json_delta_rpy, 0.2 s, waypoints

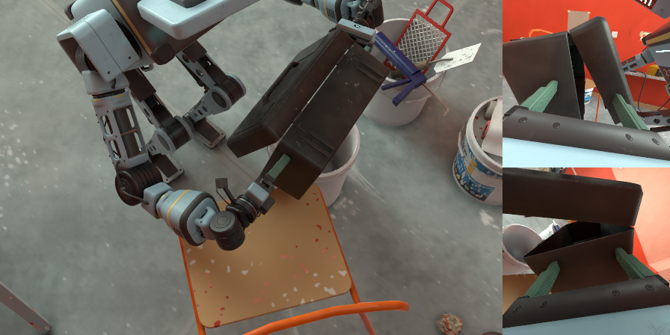R 613 -118 727, -17 98 -8, 25 12 96, 105. L 473 283 704, 22 -97 6, -97 -22 -9, 103. Camera 1070 -650 1975, -35 34 -87, 71 71 -1

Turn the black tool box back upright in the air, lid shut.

{"right": {"position": {"x": -8.2, "y": 19.5, "z": 2.8}, "rotation": {"roll": 0.8, "pitch": 0.7, "yaw": 0.5}}, "left": {"position": {"x": 1.5, "y": -17.2, "z": 3.8}, "rotation": {"roll": -0.7, "pitch": -1.2, "yaw": 0.0}, "grip": 0.95}}
